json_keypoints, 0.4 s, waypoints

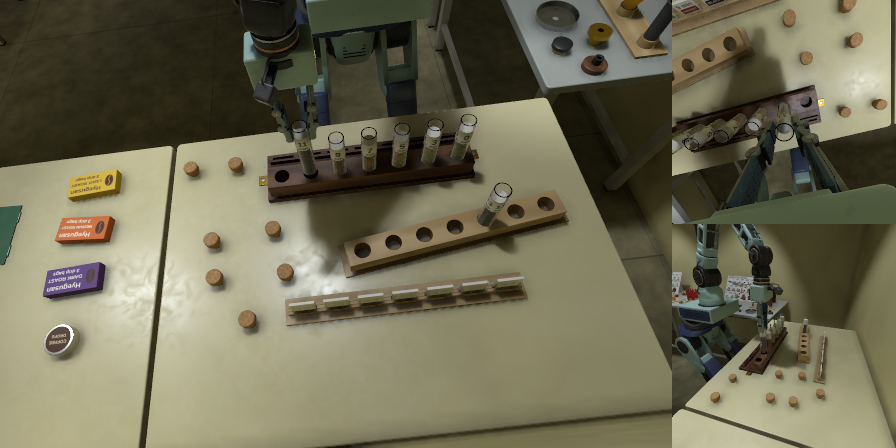R 405 -141 192, 0 1 -100, 0 -100 -1, 29. Base. Camera 868 -79 728, -44 -3 -90, 10 99 -8
{"arm": {"points": [405.1, -141.4, 312.2, 404.5, -116.2, 192.3, 404.6, -165.1, 192.0]}, "base": [0.0, 0.0, 0.000]}

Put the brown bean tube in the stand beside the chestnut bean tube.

{"arm": {"points": [405.4, -141.7, 279.9, 405.1, -130.9, 160.0, 405.1, -151.1, 159.9]}}
